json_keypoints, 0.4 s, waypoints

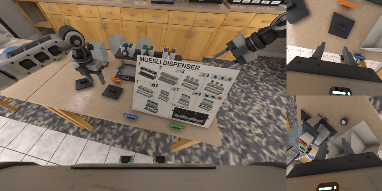R 516 -360 998, 23 45 -86, -70 -54 -47, 47. L 460 238 934, 1 -1 -100, -22 -97 1, 56. Base. Head 0 54. Camera 113 0 1292, 58 0 -81, 0 -100 0
{"right": {"points": [488.8, -414.3, 1101.3, 539.6, -341.8, 1013.6, 492.6, -378.0, 982.1]}, "left": {"points": [459.1, 238.8, 1054.2, 451.4, 200.7, 934.4, 468.4, 275.2, 934.0]}, "base": [0.0, 0.0, 0.000], "head": [0.000, 0.950]}

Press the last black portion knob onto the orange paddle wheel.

{"right": {"points": [482.0, -426.8, 1039.8, 548.0, -352.3, 963.9, 485.3, -363.0, 932.1]}, "left": {"points": [458.6, 239.7, 1051.4, 450.5, 202.1, 931.4, 467.4, 276.6, 931.3]}, "base": [-0.1, 0.0, 0.000]}
